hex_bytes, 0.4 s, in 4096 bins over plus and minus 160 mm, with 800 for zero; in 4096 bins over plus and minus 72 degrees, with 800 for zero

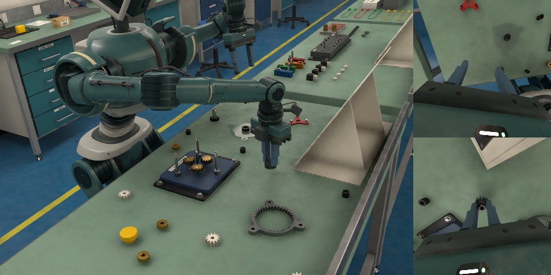R 142 621 1028, 1 100 -1, 62 -1 -78, 20. L 103 479 1445, 13 98 -16, -79 0 -62, 61. Base. Camera 669, -3 46 89, 100 6 0

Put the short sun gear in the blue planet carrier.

7FF80370F800800800DE0800800800800800800712800800800
